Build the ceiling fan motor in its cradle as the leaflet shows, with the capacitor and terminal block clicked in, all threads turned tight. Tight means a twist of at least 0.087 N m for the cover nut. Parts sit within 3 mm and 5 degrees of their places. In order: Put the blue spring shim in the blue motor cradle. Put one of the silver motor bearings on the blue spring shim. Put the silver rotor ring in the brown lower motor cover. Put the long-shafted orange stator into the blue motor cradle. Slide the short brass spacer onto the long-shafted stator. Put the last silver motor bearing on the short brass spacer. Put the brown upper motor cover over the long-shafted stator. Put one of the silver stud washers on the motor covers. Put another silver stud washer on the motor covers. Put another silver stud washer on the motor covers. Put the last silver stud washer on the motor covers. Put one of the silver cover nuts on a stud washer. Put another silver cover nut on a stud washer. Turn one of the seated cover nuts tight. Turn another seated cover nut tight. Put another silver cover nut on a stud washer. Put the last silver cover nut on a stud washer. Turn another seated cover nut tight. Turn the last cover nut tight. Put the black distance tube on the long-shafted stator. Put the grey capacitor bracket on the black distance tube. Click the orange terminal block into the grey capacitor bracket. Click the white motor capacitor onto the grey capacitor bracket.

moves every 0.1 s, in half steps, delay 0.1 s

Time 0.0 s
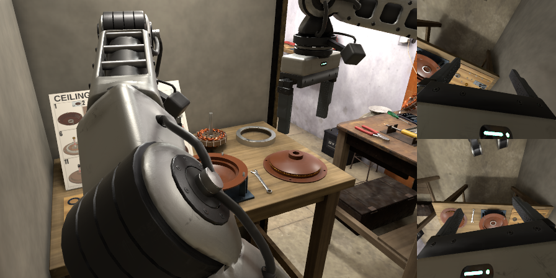C524 R542555390500600500422500437110e611520379 L471566358500600500422500437110e489531291

hold
R500496500 L500496500
R500488500e500488500 L500488500e500488500
R500478500e500476500 L500476500e500476500
R500468500e500464500 L500466500e500464500
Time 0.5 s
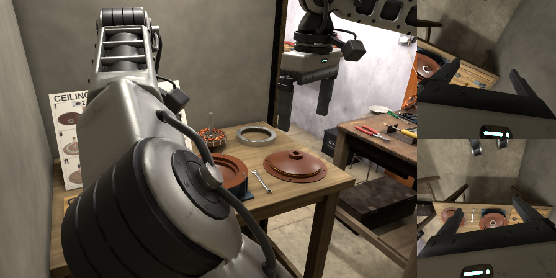C524 R542553390500600500422500437110e611519378 L471564358500600500422500437110e489530291

R500458500e500460500 L500458500e500460500
R500446500e496458499 L500448500e503456503
R500448500e496458499 L500448500e503458503
R500456500e500458500 L500456500e500458500
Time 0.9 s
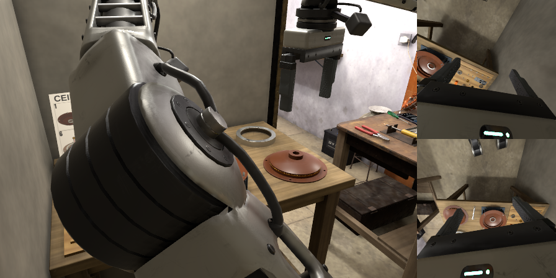C524 R542543390500600500422500437110e610511378 L471554358500600500423500437110e489522292

R500460500e502458501 L500460500e498458499
R500460500e500458500 L500460500e500458500
R500462500e500458500 L500462500e500460500
R500460500e500460500 L500460500e500460500
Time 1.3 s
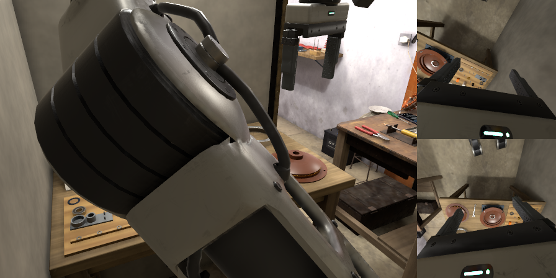C524 R542534390500600500422500437110e610501378 L471545358500600500422500437110e489513292

R500460500e500460500 L500462500e500460500
R500460500e500460500 L500460500e500460500
R500460500e500460500 L500458500e500460500
R500460500e500460500 L500458500e500460500
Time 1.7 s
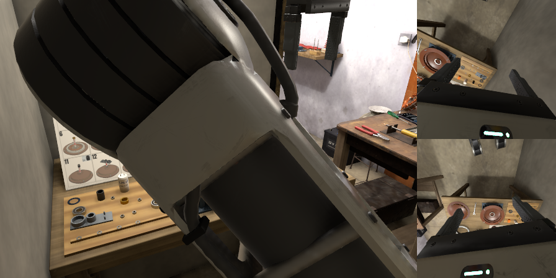C524 R542524390500600500422500437110e610491378 L471535358500600500422500437110e490502292

R500460500e500460500 L500462500e500460500
R500460500e500460500 L500462500e500460500
R500460500e500460500 L500460500e500460500
R500462500e500460500 L500460500e500460500
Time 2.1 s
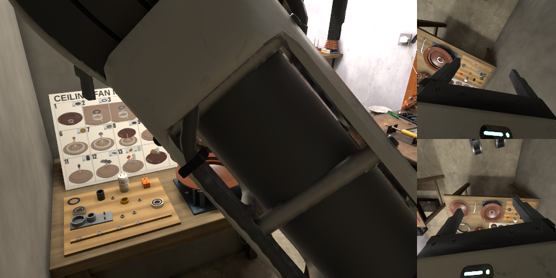C524 R542517390500600500422500437110e610484378 L471527358500600500422500437110e490495292

R500462500e500460500 L500462500e500460500
R500466500e502460501 L500466500e499460497
R500476500e505462504 L500476500e495464494
R500488500e503478503 L500488500e495480496
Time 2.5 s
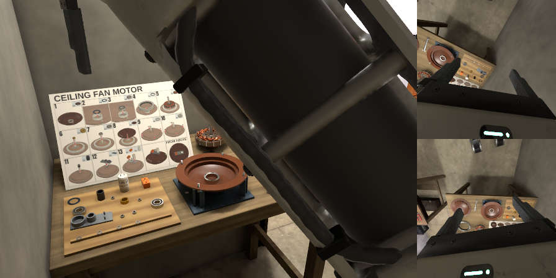C524 R542509390500600500422500437110e611473378 L471519358500600500422500437110e489485291

Le498494499
hold
hold
hold
L500498500 B500500499
